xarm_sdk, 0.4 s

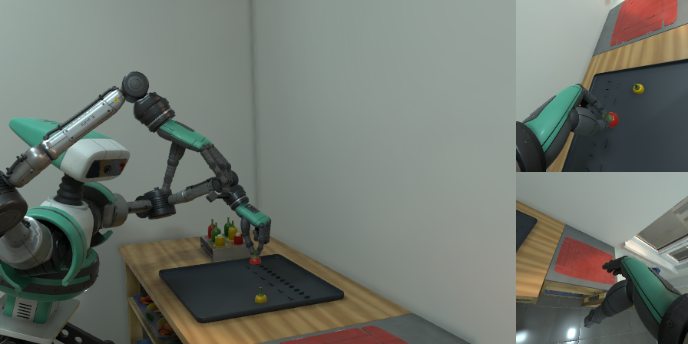R 458 -382 392, 0 0 -100, 100 0 0, 96, tips 15 -12 123, 21 106 124, 4 106 125, -13 107 122, -28 104 102. L 582 163 115, 1 0 -100, -85 52 -1, 0, tips 15 -37 124, 17 -55 125, 6 -44 68, -10 -41 61, -22 -40 55. Base. Camera 551 -1578 579, 3 99 -13, 100 -3 -3
right.set_servo_cartesian([458.3, -382.0, 391.6, 180.0, -0.1, 90.0])
right.set_gripper_position(850)
right.move_thumb(14.9, -12.0, 123.1)
right.move_index(21.1, 105.6, 124.2)
right.move_middle(4.0, 106.3, 125.3)
right.move_ring(-12.5, 106.7, 121.6)
right.move_little(-28.2, 104.4, 102.2)
left.set_servo_cartesian([581.9, 163.3, 114.6, -179.6, 0.4, -121.4])
left.set_gripper_position(0)
left.move_thumb(14.8, -36.7, 124.1)
left.move_index(16.6, -55.5, 125.4)
left.move_middle(6.4, -43.8, 68.4)
left.move_ring(-9.8, -41.2, 60.8)
left.move_little(-21.7, -40.4, 55.2)
base.move(0.0, 0.0, 0.0)

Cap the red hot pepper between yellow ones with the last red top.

right.set_servo_cartesian([458.5, -381.9, 391.6, 180.0, 0.0, 90.0])
left.set_servo_cartesian([566.2, 269.1, 124.5, -179.9, 0.2, -105.0])
left.move_thumb(16.9, -40.7, 123.1)
left.move_index(16.6, -52.0, 124.3)
left.move_middle(6.4, -43.8, 68.5)
left.move_ring(-9.8, -40.8, 61.5)
left.move_little(-21.5, -40.4, 55.1)
